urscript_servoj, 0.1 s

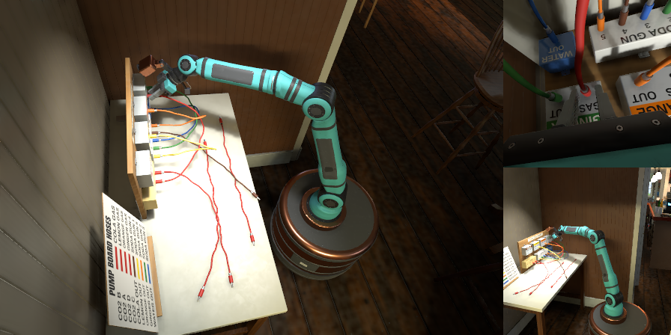R joints 36 19 78 35 44 -48, 867 -481 219, 76 -7 -65, 9 100 0, 27. Camera 908 648 1229, -28 -52 -81, -94 31 12
servoj([0.6320, 0.3307, 1.3571, 0.6105, 0.7594, -0.8434])
rq_move(191)

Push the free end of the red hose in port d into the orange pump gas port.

servoj([0.6481, 0.2989, 1.3702, 0.6171, 0.7899, -0.8560])
